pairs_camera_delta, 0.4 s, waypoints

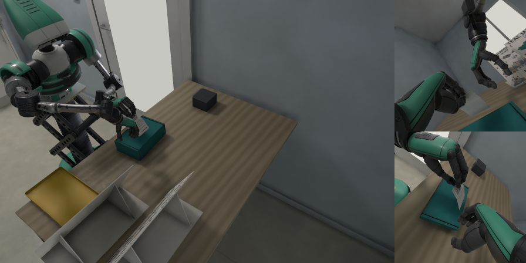R -346 23 1356, -12 82 56, 64 -37 68, 41, tips 15 19 125, 21 74 125, 4 74 126, -12 75 122, -28 78 109. L -340 -81 1433, 71 70 9, -49 40 77, 0, tips 15 -41 124, 21 -51 125, 4 -53 125, -13 -49 120, -27 -50 109. Base. Camera 1931, -1 -73 -69

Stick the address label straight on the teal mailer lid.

R: position x=+9 y=-11 z=+34 rotation rx=+0.5 ry=-1.3 rz=+1.4 grip=+1 thumb thumb_x=+0 thumb_y=+0 thumb_z=+0 index index_x=+0 index_y=+0 index_z=+0 middle middle_x=+0 middle_y=+0 middle_z=+0 ring ring_x=+0 ring_y=+1 ring_z=+0 little little_x=+0 little_y=+0 little_z=+0 | L: position x=+10 y=+29 z=+13 rotation rx=-1.6 ry=-3.0 rz=-1.4 thumb thumb_x=+1 thumb_y=-10 thumb_z=-3 index index_x=-1 index_y=+9 index_z=-4 middle middle_x=+0 middle_y=+3 middle_z=-2 ring ring_x=+0 ring_y=+0 ring_z=+0 little little_x=+0 little_y=-1 little_z=+0 | base forward=+0 left=+0 turn_left=+0.0
